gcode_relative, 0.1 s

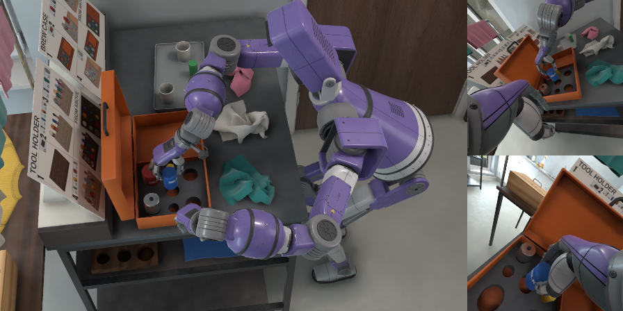R 604 125 904, 0 0 -100, 100 5 0, 36, tips 14 21 124, 24 71 125, 6 72 125, -10 43 56. L 538 374 982, 0 0 -100, -50 87 1, 32, tips 15 -23 124, 21 -70 126, 4 -70 125, -12 -70 122. Base. Camera 523 1233 2507, -6 -58 -81, -99 12 -2

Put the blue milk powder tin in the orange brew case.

T1 G91 G1 X0.3 Y0.5 Z-6.5 A0.0 B0.0 C0.0 S21.1
T2 G91 G1 X0.0 Y0.0 Z0.0 A0.0 B0.0 C0.0 S31.5
